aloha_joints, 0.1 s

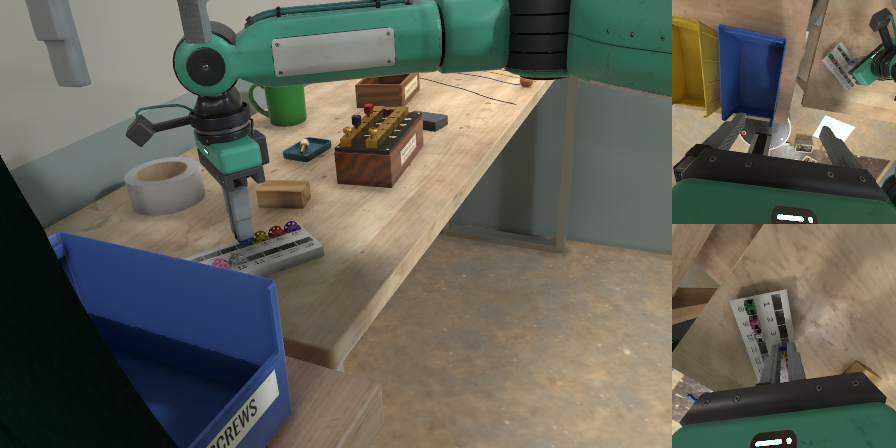R joints 86 44 -85 77 86 -91 -22, 698 -326 43, 0 0 -100, 82 -57 0, 11. L joints 120 -1 -95 67 120 -97 68, 572 -113 315, 0 0 -100, 0 -100 0, 110. Torso joints 558. Camera 240 201 389, 46 -76 -46, -88 -47 -10
[2.102, -0.019, -1.655, 1.162, 2.094, -1.697, 1.192, 1.00, 1.501, 0.760, -1.492, 1.347, 1.509, -1.588, -0.380, 0.10, 0.558]

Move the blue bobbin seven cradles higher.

[2.102, -0.019, -1.654, 1.162, 2.094, -1.697, 1.193, 1.00, 1.506, 0.787, -1.499, 1.447, 1.462, -1.573, -0.307, 0.07, 0.558]
